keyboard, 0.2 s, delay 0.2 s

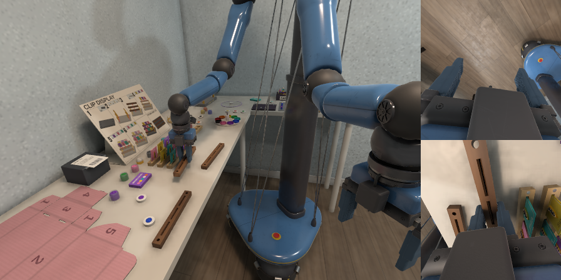R -130 430 756, -1 100 -1, -98 0 22, 23. L 257 327 270, 0 100 0, -34 0 94, 94. Base. Camera 473, -3 43 90, 100 7 0

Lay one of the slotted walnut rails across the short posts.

R> d4 r24 w36 x12
